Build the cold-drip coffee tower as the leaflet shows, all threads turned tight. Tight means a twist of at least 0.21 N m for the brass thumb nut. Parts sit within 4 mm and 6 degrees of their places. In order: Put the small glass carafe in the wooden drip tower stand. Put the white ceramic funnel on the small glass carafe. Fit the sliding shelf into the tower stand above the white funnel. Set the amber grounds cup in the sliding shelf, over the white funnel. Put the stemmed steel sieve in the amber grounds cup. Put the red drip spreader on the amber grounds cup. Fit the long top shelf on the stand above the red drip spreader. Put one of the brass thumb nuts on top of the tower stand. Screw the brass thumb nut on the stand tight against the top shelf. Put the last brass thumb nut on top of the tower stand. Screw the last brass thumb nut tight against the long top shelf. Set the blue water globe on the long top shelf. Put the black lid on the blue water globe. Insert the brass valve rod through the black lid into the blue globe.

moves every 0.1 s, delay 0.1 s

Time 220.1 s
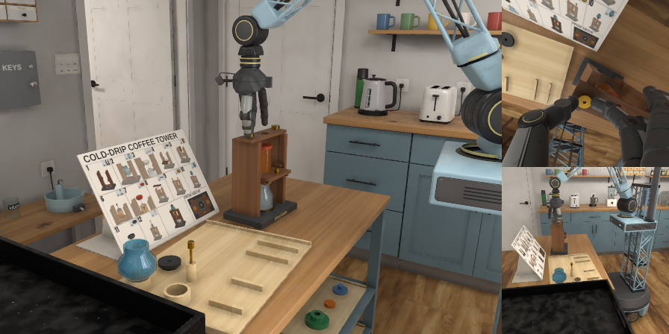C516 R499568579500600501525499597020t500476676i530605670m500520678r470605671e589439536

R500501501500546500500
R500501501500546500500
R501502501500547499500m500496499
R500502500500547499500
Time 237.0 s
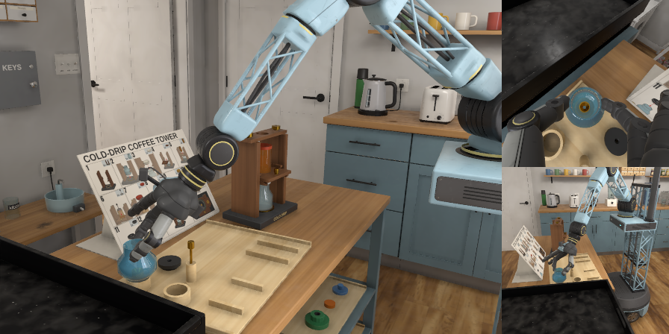C516 R440615475438577485477500597052t500461676i530625657m500536678r470624657e556473502

Rt500520494i500493506m500470490
Ri500492506r500492506
Rt500520495i500492506m500470491r500492506
Ri500492506r500492506
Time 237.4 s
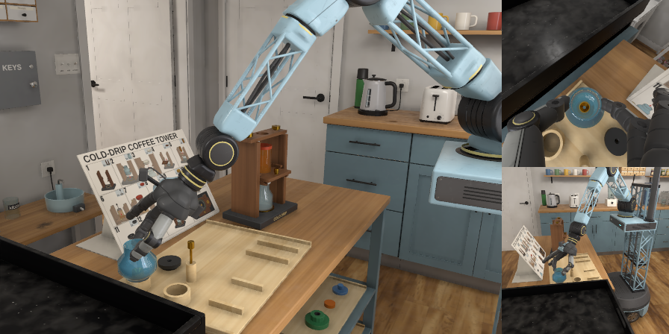C516 R440615475438577485477500597048t500463675i530616664m500535677r470616664e556473502

Ri500492505r500492505
Ri500492505r500492505
R500498501i500492505r500492505
Ri500492505r500492505
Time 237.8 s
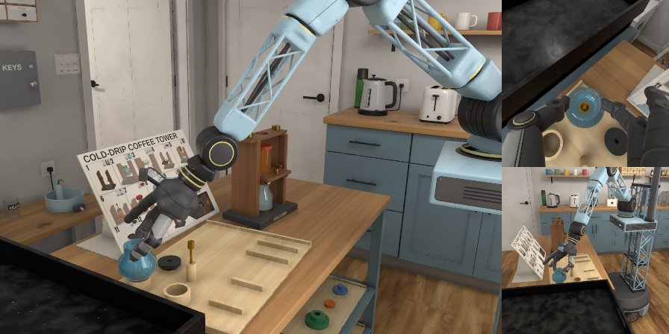C516 R440615475438577485477500597048t500463675i530607670m500535678r470607670e556473502

Ri500492505r500493504
hold
hold
R500489500
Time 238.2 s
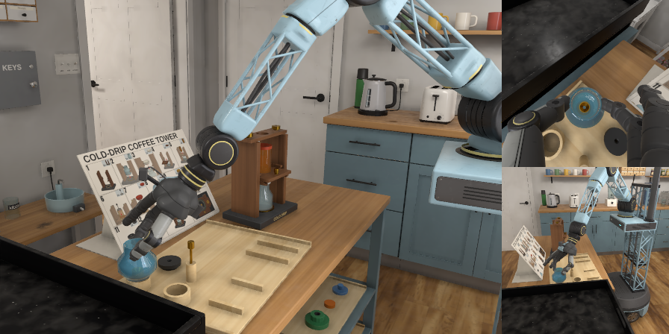C516 R440615476438577485477500597048t500463675i530599675m500535678r470599675e556473502

R500478502i500500499r500498500
R499473512
R500475524500502500500
R507476535500504500500i500497501m500470490r500498501
